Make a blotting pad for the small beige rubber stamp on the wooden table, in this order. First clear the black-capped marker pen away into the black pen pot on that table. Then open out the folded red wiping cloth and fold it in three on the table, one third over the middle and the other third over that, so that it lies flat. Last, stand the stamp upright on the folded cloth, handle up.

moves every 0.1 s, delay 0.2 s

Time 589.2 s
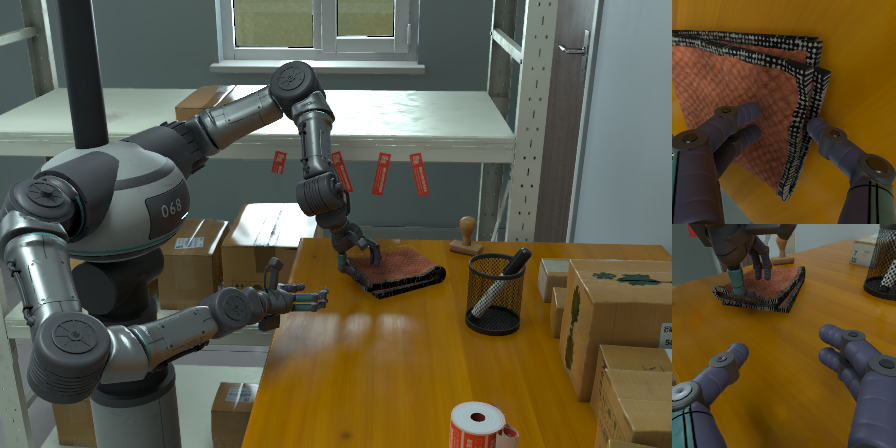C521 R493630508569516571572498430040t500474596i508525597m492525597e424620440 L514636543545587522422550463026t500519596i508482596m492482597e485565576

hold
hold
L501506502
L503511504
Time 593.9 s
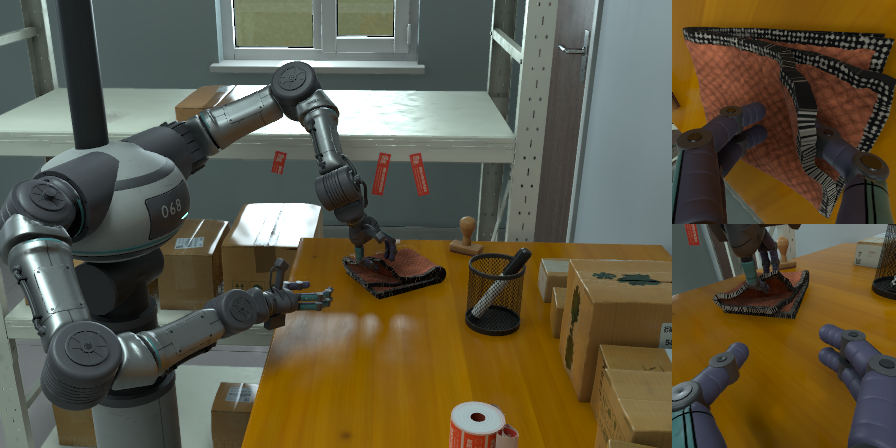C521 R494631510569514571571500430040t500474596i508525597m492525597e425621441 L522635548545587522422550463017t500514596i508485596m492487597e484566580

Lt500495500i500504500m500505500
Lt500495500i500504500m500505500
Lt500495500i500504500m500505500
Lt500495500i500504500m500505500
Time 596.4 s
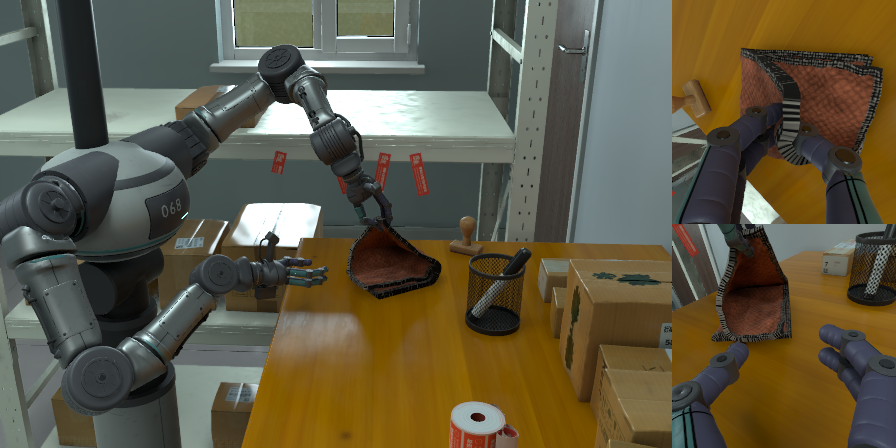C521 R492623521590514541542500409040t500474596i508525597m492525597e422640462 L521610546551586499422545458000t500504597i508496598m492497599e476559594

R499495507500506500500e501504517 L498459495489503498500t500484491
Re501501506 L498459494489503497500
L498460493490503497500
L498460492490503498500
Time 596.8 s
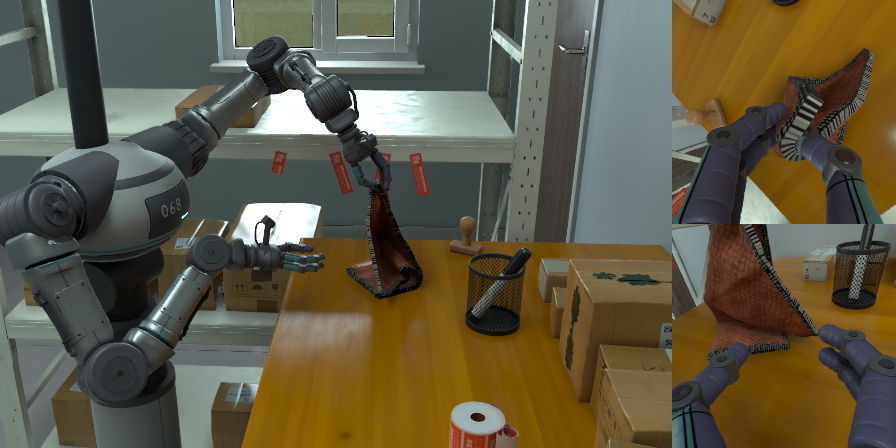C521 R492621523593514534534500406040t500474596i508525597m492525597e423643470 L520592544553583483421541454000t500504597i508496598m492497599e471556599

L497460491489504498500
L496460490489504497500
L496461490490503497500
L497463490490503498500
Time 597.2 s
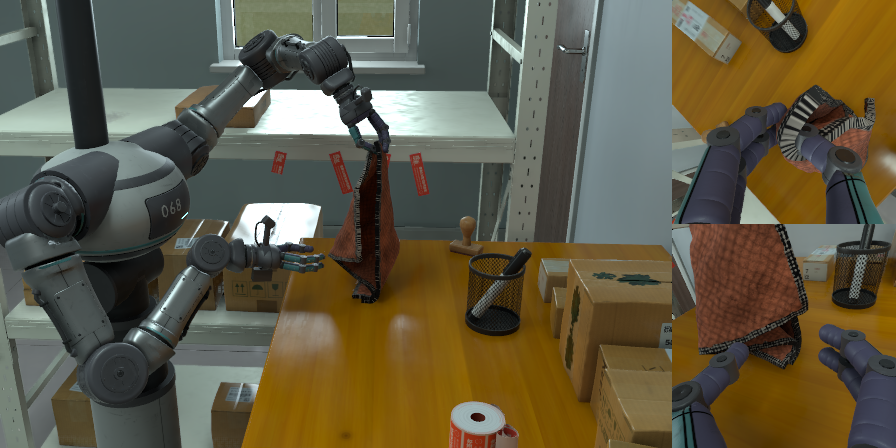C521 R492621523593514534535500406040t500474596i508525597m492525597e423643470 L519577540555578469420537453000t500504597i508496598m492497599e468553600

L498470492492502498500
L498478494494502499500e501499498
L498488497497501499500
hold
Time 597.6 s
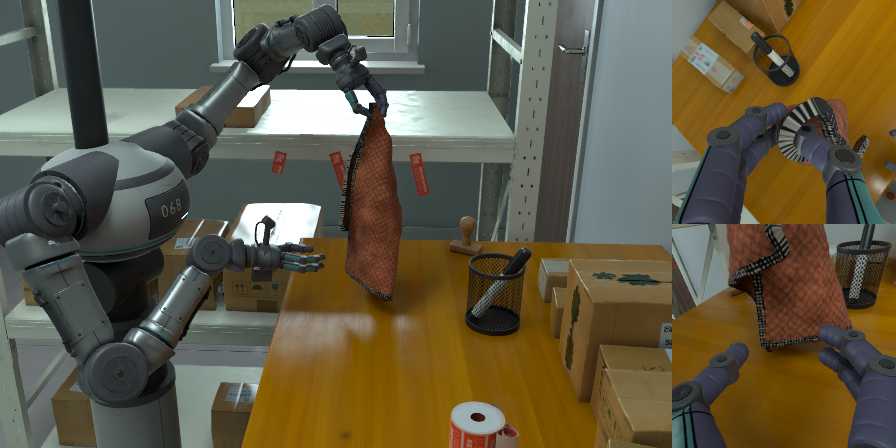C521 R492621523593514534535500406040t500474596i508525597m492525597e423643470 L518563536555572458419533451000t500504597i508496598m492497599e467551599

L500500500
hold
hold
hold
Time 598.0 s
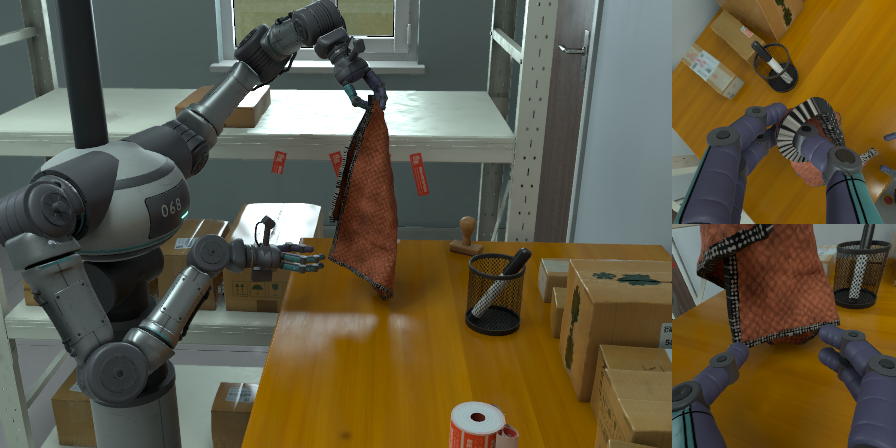C521 R492621523593514534535500406040t500474596i508525597m492525597e423643470 L518563536556571458420534451000t500504597i508496598m492497599e467551599

hold
L500500500
hold
hold
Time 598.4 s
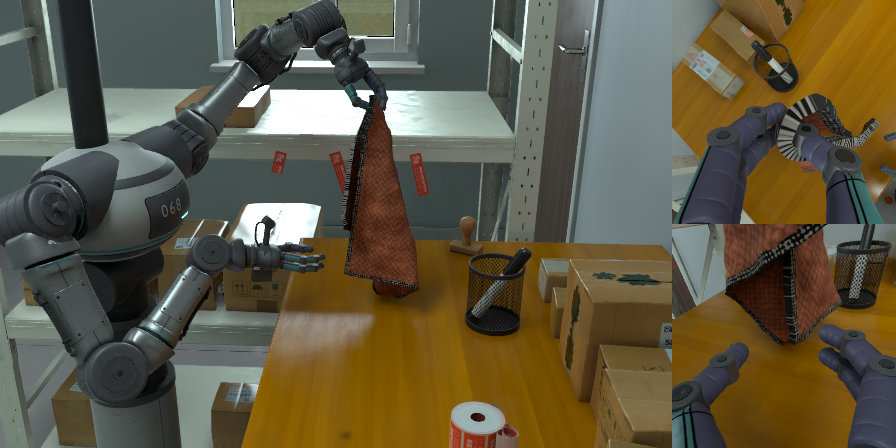C521 R492621523593514534535500406040t500474596i508525597m492525597e423643470 L518563536556572458420534451000t500504597i508496598m492497599e467551599

hold
hold
hold
hold
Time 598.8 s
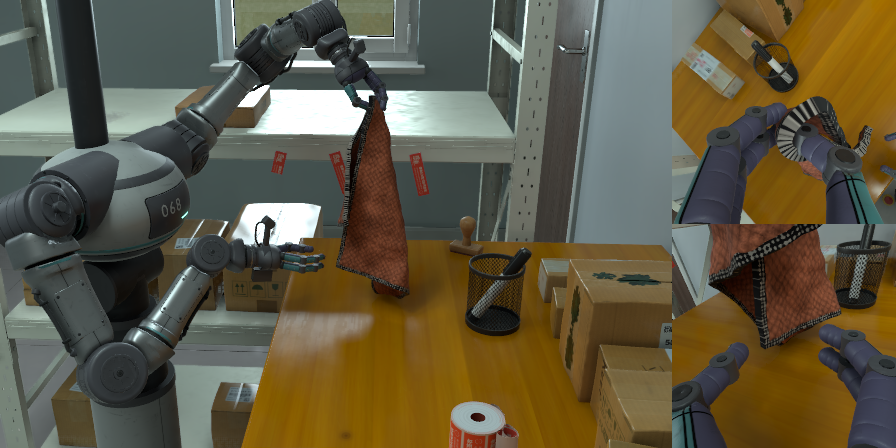C521 R492621523593514534535500406040t500474596i508525597m492525597e423643470 L518563536556572458420534451000t500504597i508496598m492497599e467551599

hold
hold
hold
hold
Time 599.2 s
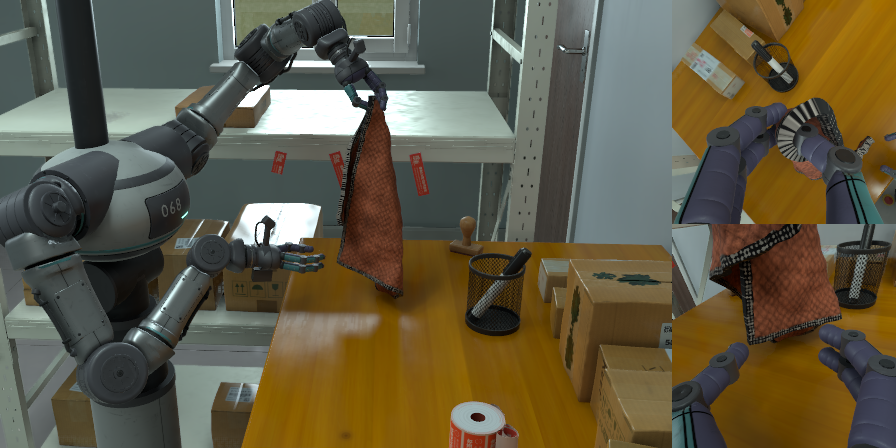C521 R492621523593514534535500406040t500474596i508525597m492525597e423643470 L518563536556572458420534451000t500504597i508496598m492497599e467551599

hold
hold
hold
hold
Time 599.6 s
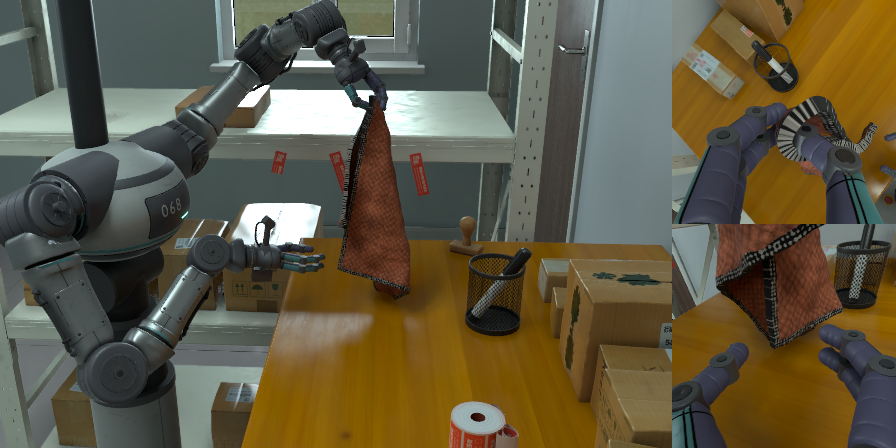C521 R492621523593514534535500406040t500474596i508525597m492525597e423643470 L518563536556572458420534451000t500504597i508496598m492497599e467551599

hold
hold
hold
hold
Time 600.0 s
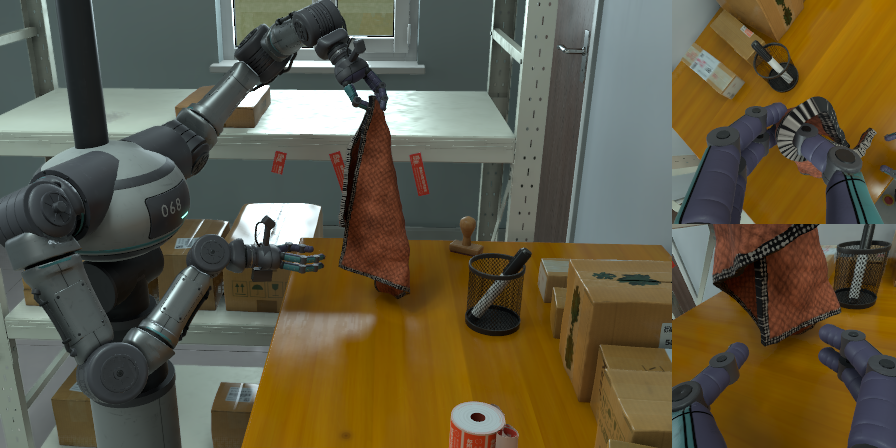C521 R492621523593514534535500406040t500474596i508525597m492525597e423643470 L518563536556572458420534451000t500504597i508496598m492497599e467551599

hold
hold
hold
hold
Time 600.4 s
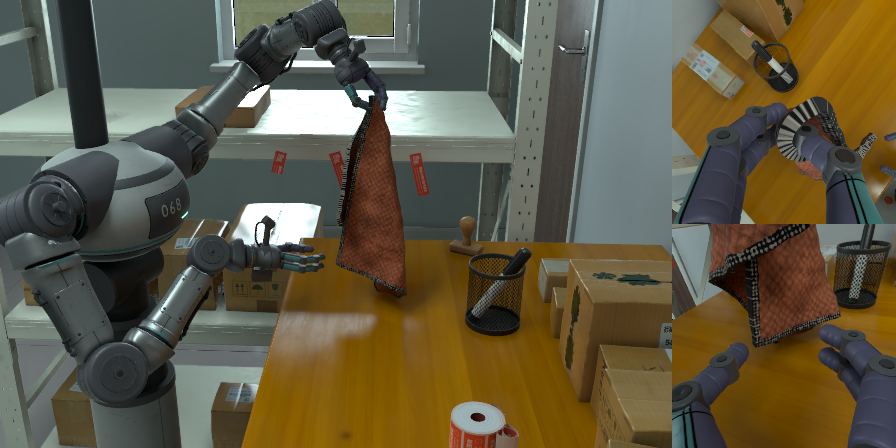C521 R492621523593514534535500406040t500474596i508525597m492525597e423643470 L518563536556572458420534451000t500504597i508496598m492497599e467551599

hold
hold
hold
hold
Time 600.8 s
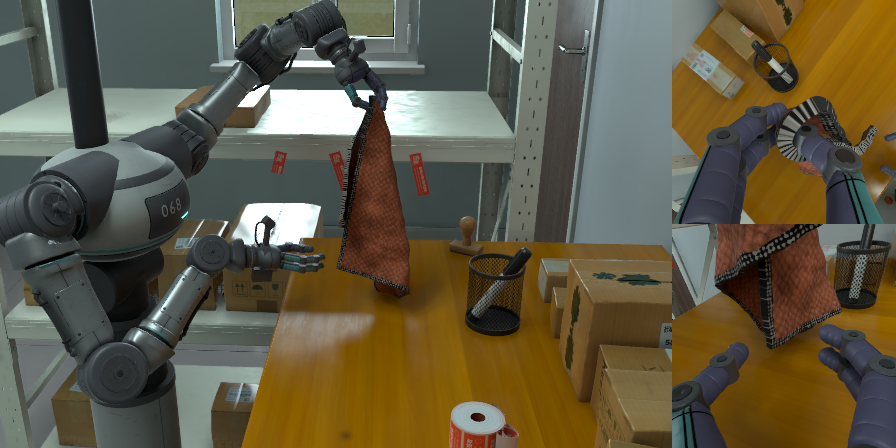C521 R492621523593514534535500406040t500474596i508525597m492525597e423643470 L518563536556572458420534451000t500504597i508496598m492497599e467551599

hold
hold
hold
hold
hold
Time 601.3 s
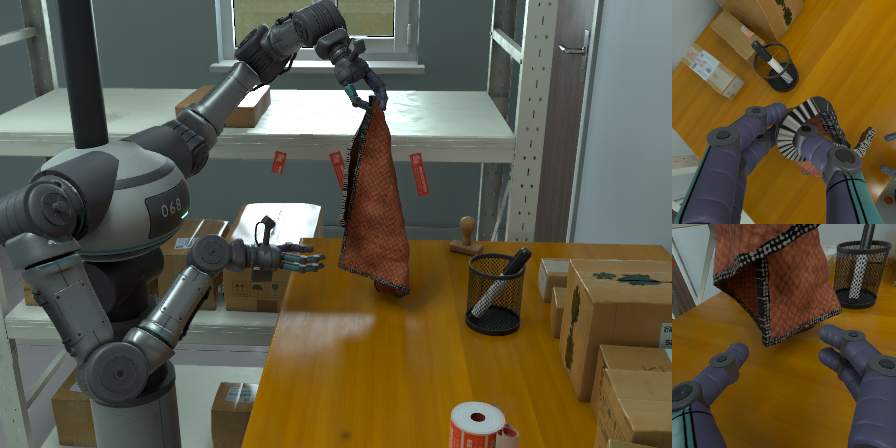C521 R492621523593514534535500406040t500474596i508525597m492525597e423643470 L518563536556572458420534451000t500504597i508496598m492497599e467551599

hold
hold
hold
hold
hold
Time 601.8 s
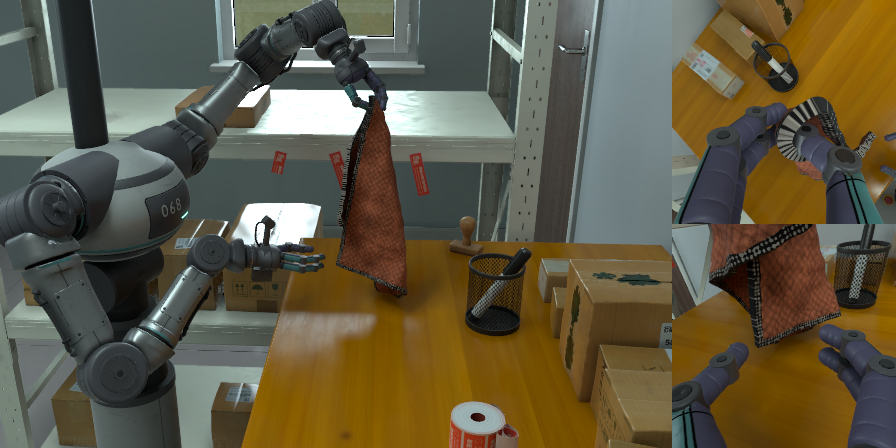C521 R492621523593514534535500406040t500474596i508525597m492525597e423643470 L518563536556572458420534451000t500504597i508496598m492497599e467551599

hold
hold
hold
hold
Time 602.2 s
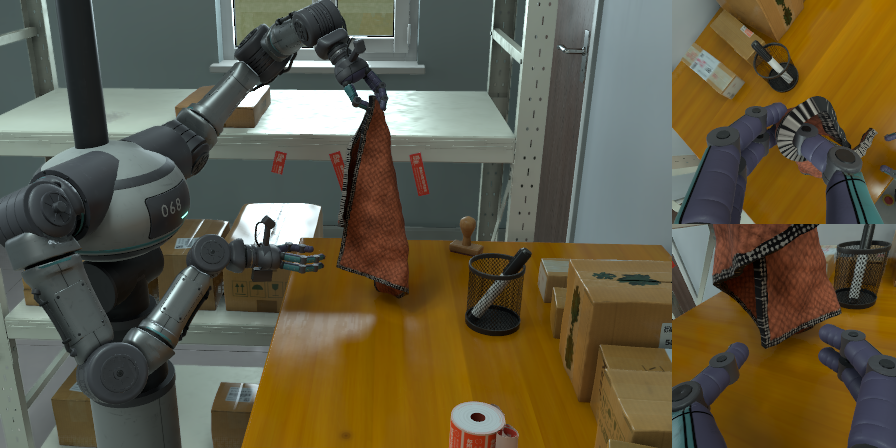C521 R492621523593514534535500406040t500474596i508525597m492525597e423643470 L518563536556572458420534451000t500504597i508496598m492497599e467551599

hold
R502501503500506500500t500501500i500499500m500499500
R504502507500511500500t500506499i500496499m500496499
R505502509500514500500t500501500i500498500m500498500
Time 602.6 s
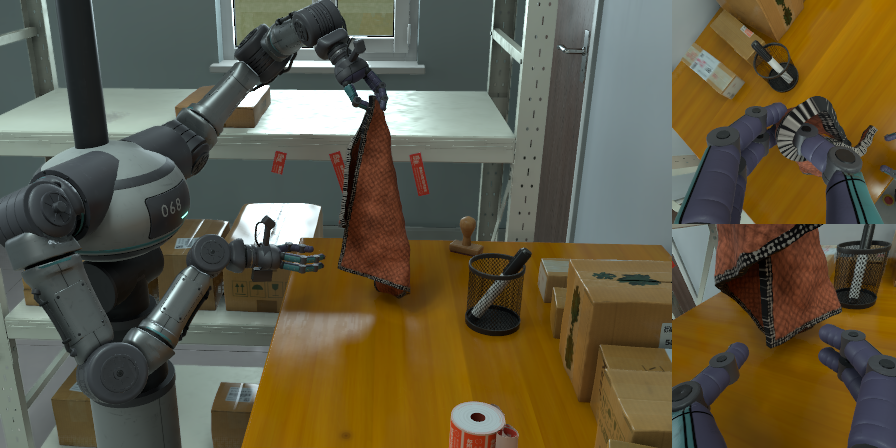C521 R492622524594514531531500405040t500474596i508525597m492525597e423643472 L518563536556572458420534451000t500504597i508496598m492497599e467551599

R506502509500516500500t500503500i500497500m500497500
R507502510500516500500t500499500i500501500m500501500
R507502510500516500500
R508503510500517500500t500499500i500501500m500501500
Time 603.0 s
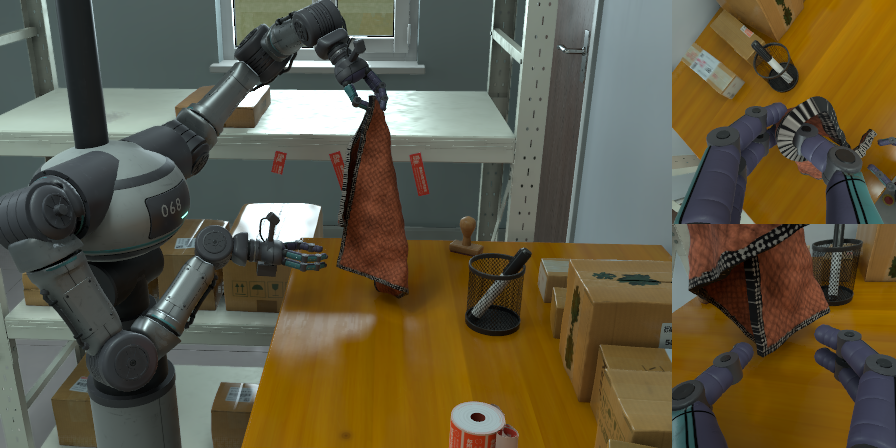C521 R495623527599514509510500400034t500477596i508522597m492522597e423645486 L518563536556572458420534451000t500504597i508496598m492497599e467551599

R510503509500516500500
R514503506500512500500e514490517
R519503503500509500500e520488506
R520503500e521488498
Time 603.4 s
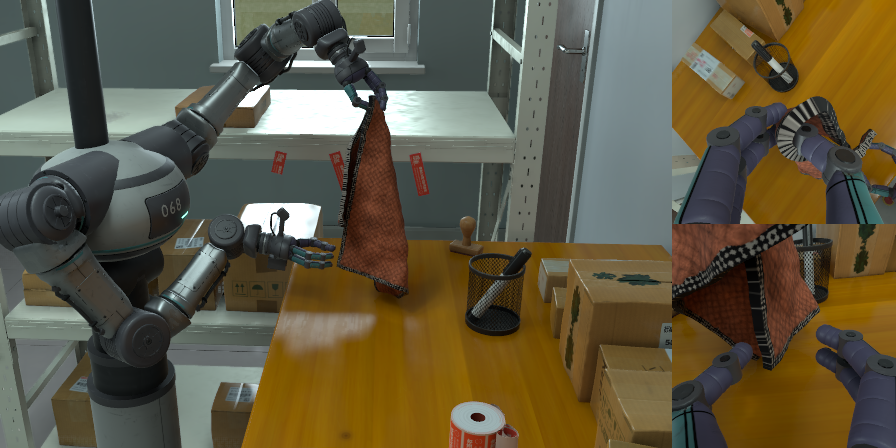C521 R500624531598514487487500401036t500476596i508523597m492523597e426642497 L518563536556572458420534451000t500504597i508496598m492497599e467551599

R517502498e517490494
R509501497e510494495
R503500499
hold
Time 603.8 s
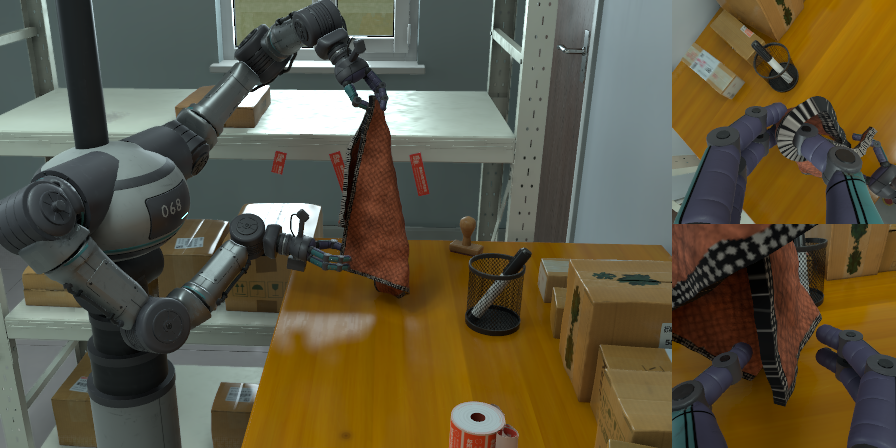C521 R507625530598514483483500401036t500476596i508523597m492523597e433638496 L518563536556572458420534451000t500504597i508496598m492497599e467551599

Rt500502500i500498500m500498500
Rt500505500i500495500m500495500
hold
Rt500505500i500495500m500495500
Rt500504500i500495500m500495500
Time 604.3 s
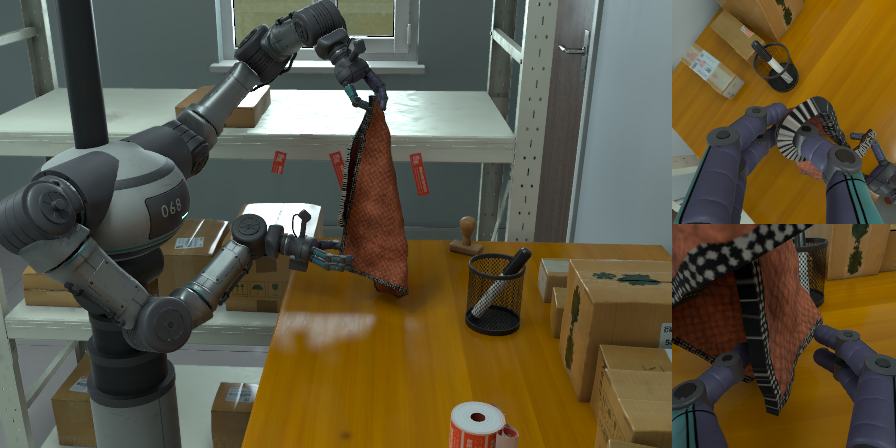C521 R507625530598514483483500401028t500480596i508519597m492519597e433638496 L518563536556572458420534451000t500504597i508496598m492497599e467551599

Rt500504500i500495500m500495500
Rt500504500i500495500m500495500
Rt500504500i500495500m500495500
Rt500504500i500495500m500495500
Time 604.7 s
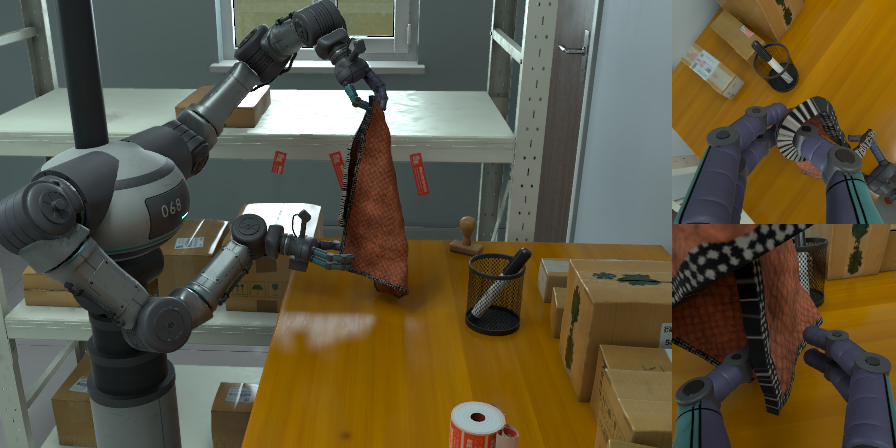C521 R507625530598514483483500401018t500485596i508514597m492514597e433638496 L518563536556572458420534451000t500504597i508496598m492497599e467551599

Rt500504500i500495500m500495500
Rt500504500i500495500m500495500
Rt500504500i500495500m500495500
Rt500504500i500495500m500495500
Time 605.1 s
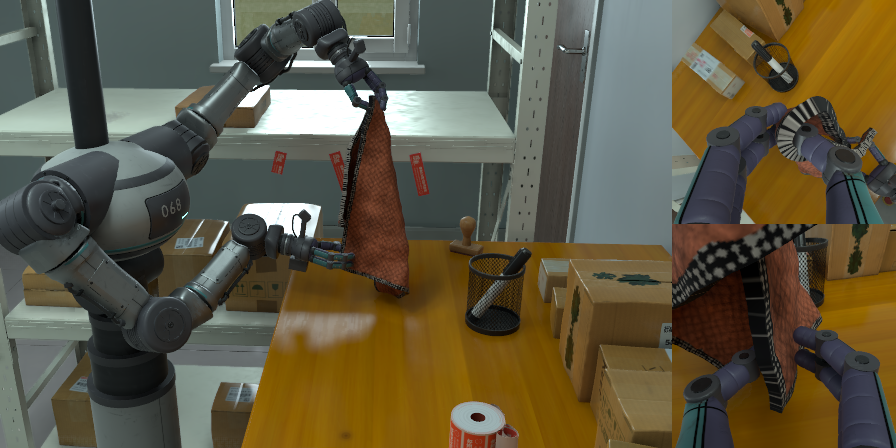C521 R507625530598514483483500401010t500489596i508509597m492509597e433638496 L518563536556572458420534451000t500504597i508496598m492497599e467551599

Rt500504500i500495500m500495500
Rt500504500i500495500m500495500
Rt500504500i500494500m500494500
Rt500505500i500494500m500494500
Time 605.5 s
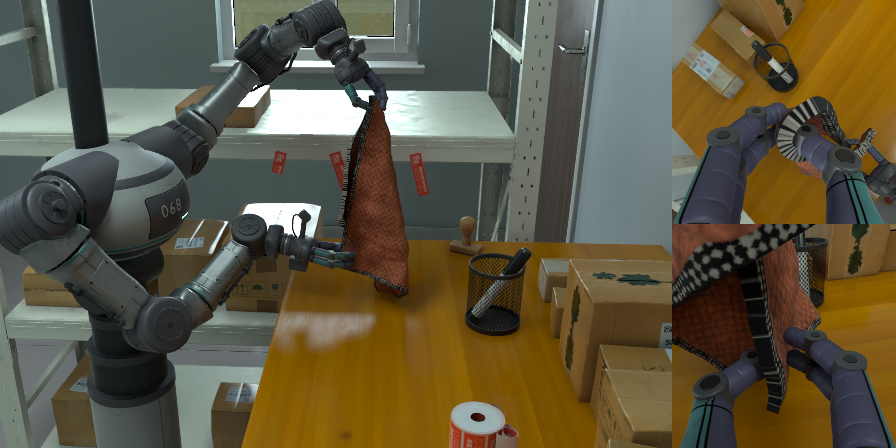C521 R507625530598514483483500401000t500493596i508504597m492504597e433638496 L518563536556572458420534451000t500504597i508496598m492497599e467551599

Ri500494499m500494499
Rt500507499
Rt500506497i500494497m500494497
Rt500511495i500490495m500490495
Rt500515492i500486493m500486493
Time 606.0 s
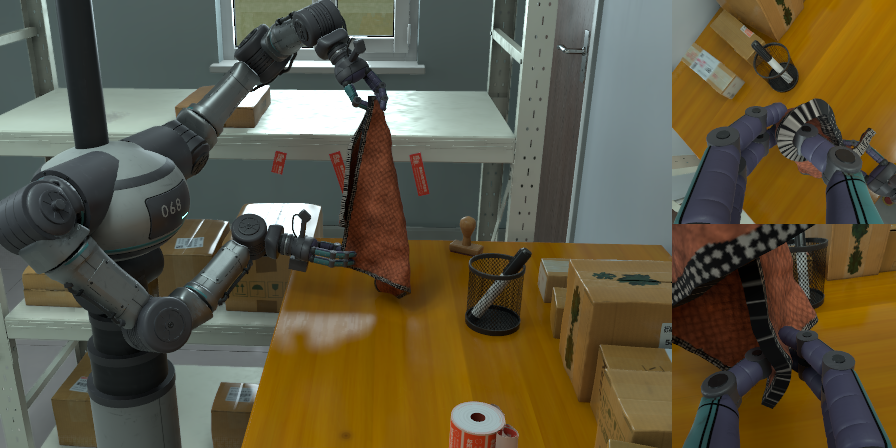C521 R507625530598514484483500401000t500494597i508501598m492501598e433638496 L518563536556572458420534451000t500504597i508496598m492497599e467551599

Rt500516492i500486493m500486493
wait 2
R496496490497496504500 L497499502501502501500
R493491480493492507500 L495499504502505502500
R491488476490489509500 L493498504502506502500
R491487475490488510500 L493498505502506501500
R490487474490487510500 L493498505503506501500
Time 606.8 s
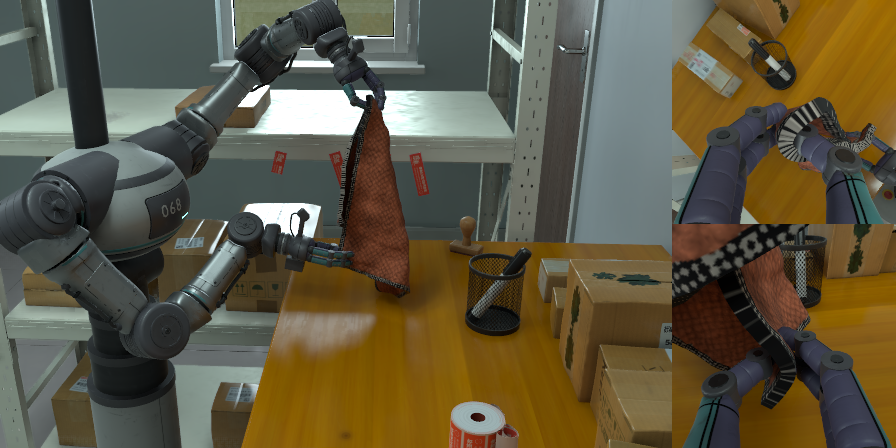C521 R505623525597520490491492401000t500494597i508501598m492501598e433639488 L517563537552573457417533455000t500504597i508496598m492497599e467552600

R490488474489487510500e504494471 L493499505503505502500
R490488475489488510500 L493499504503505502500
R491487475490488510500 L493499505503506502500
R491487476490488510500 L492500504502506502500
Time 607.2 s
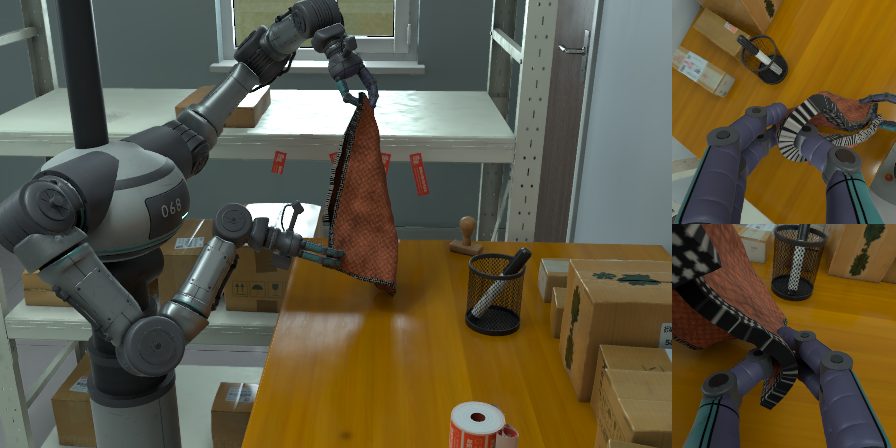C521 R501618514594534504512477403000t500494597i508501598m492501598e435636475 L514563539547576456413533464000t500504597i508496598m492497599e466553601

R491487477490487509500e508477465 L492503503502506502500
R491487478489487510500e508469460 L492505503503506502500
R492486478489488510500e506464461 L492507502503506502500
R492486478490488510500e502463464 L491509501503505502500
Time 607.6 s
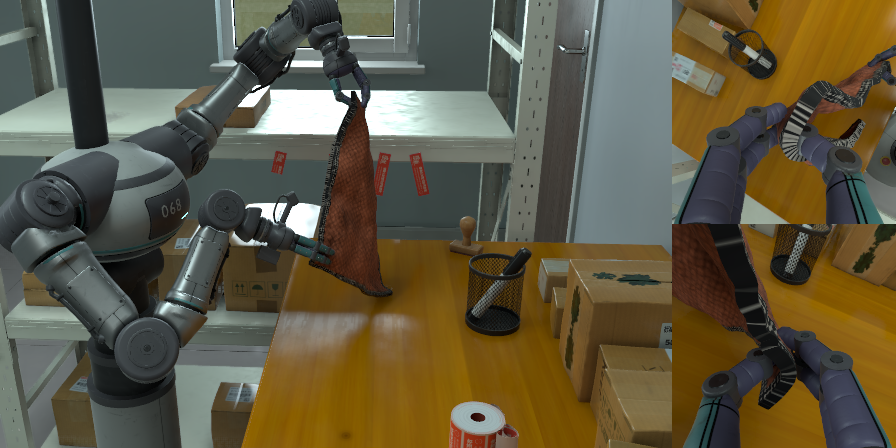C521 R497612504586548514534466412000t500494597i508501598m492501598e439626460 L510563541541579454409531473000t500504597i508496597m492497599e466554603

R492487479490488511500e499462467 L491510501503505502500
R493486479490488511500e496462471 L491510501503506502500
R493486479490487510500e492463474 L492510501503506502500
R492487480490487510500e491464479 L491511500503506502500
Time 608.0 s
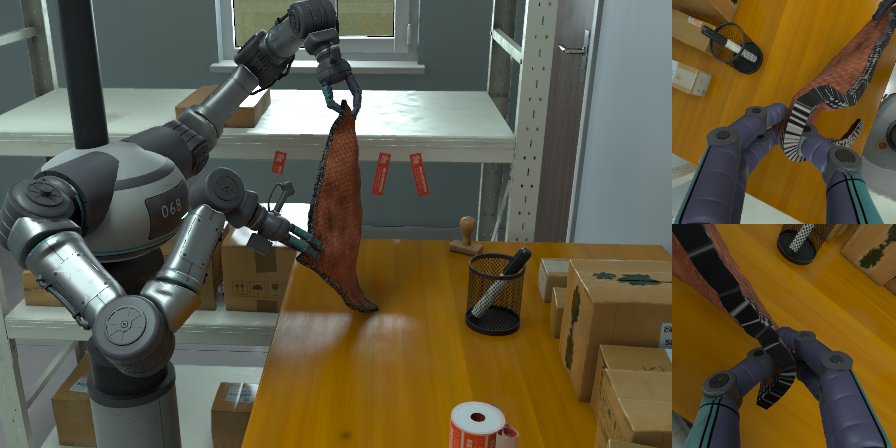C521 R493607494575564519554459426000t500495597i508501598m492501598e439610446 L507567541535582455406530482000t500504597i508496597m492497599e466555605

R492487481490488510500t500515492e492465485 L491513499503506502500
R493487483490488510500e493466489 L491514499502506502500
R494487483490488510500e495472493 L490515498502506502500
R494487484490487511500e498478498 L490517496503506502500e501503500
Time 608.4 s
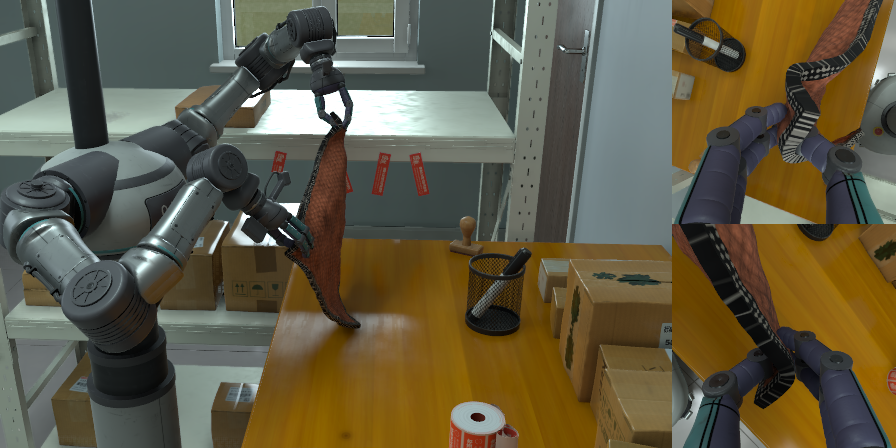C521 R490601486561577521572459444000t500495597i508501598m492501598e435595438 L503573541528585456404527492000t500504597i508496597m492497598e467557606

R494488485490487511500e499477500 L490518495503505502500e503504500
R494488486489488510500e498477500 L490518494503505502500
R494487487489488509500e499477502 L490518494502506502500
R494488487489488510500e500478504 L489519494502506502500
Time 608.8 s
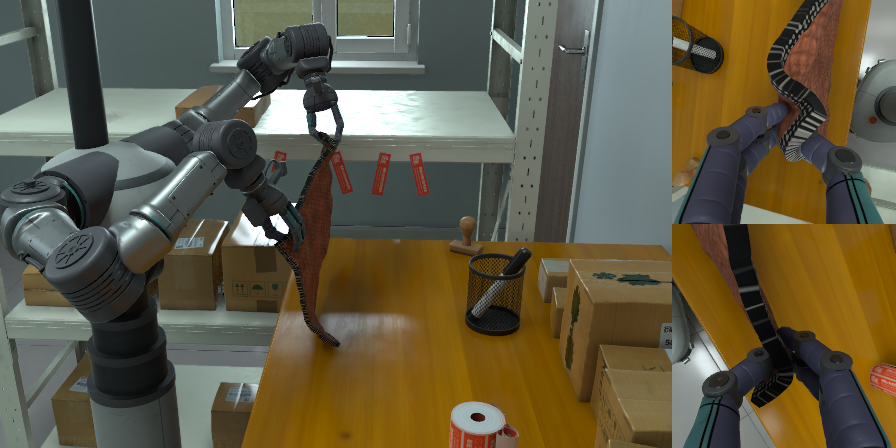C521 R487595478542589517588465468000t500495597i508501598m492501598e434585437 L498581539521588457403524502000t500504597i508496597m492498598e468559607

R495488487490488510500e498477504 L490519495503506502500
R495489488491490508500e498480504 L491516495503505501500
R496491490493492506500e498486503 L493512496502504501500
R498495495496495504500e498491502 L496507498
